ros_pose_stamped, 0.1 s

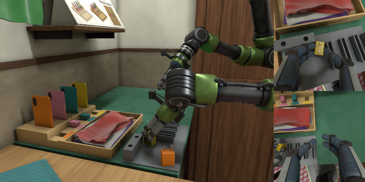R 415 -138 157, 53 -14 -84, -26 -97 0, 14, tips 0 -16 145, 12 15 146, -12 15 147. L 457 77 45, 47 -31 -83, -55 -83 0, 19, tips 0 18 145, 12 -18 146, -12 -18 146. Base. Camera 467 710 350, 6 -97 -25, -100 -6 -1
right_pose: {position: {x: 0.4154, y: -0.1381, z: 0.1569}, orientation: {x: 0.951, y: -0.124, z: 0.282, w: 0.036}}
right_gripper: {position: 0.0144}
right_thumb: {thumb_x: 0.0000, thumb_y: -0.0164, thumb_z: 0.1455}
right_index: {index_x: 0.0115, index_y: 0.0148, index_z: 0.1465}
right_middle: {middle_x: -0.0115, middle_y: 0.0153, middle_z: 0.1468}
left_pose: {position: {x: 0.4569, y: 0.0767, z: 0.0452}, orientation: {x: 0.916, y: -0.276, z: 0.280, w: 0.086}}
left_gripper: {position: 0.0188}
left_thumb: {thumb_x: 0.0000, thumb_y: 0.0176, thumb_z: 0.1447}
left_index: {index_x: 0.0115, index_y: -0.0179, index_z: 0.1465}
left_middle: {middle_x: -0.0115, middle_y: -0.0185, middle_z: 0.1460}
base: {forward: 0.0000, left: 0.0000, turn_left: 0.000}

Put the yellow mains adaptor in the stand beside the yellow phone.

right_gripper: {position: 0.0152}
right_thumb: {thumb_x: 0.0000, thumb_y: -0.0166, thumb_z: 0.1455}
right_index: {index_x: 0.0115, index_y: 0.0151, index_z: 0.1466}
right_middle: {middle_x: -0.0115, middle_y: 0.0154, middle_z: 0.1464}
left_pose: {position: {x: 0.4565, y: 0.0775, z: 0.0487}, orientation: {x: 0.916, y: -0.276, z: 0.280, w: 0.086}}
left_gripper: {position: 0.0039}
left_thumb: {thumb_x: 0.0000, thumb_y: 0.0043, thumb_z: 0.1396}
left_index: {index_x: 0.0115, index_y: -0.0060, index_z: 0.1426}
left_middle: {middle_x: -0.0115, middle_y: -0.0078, middle_z: 0.1425}
base: {forward: -0.0001, left: 0.0001, turn_left: 0.000}
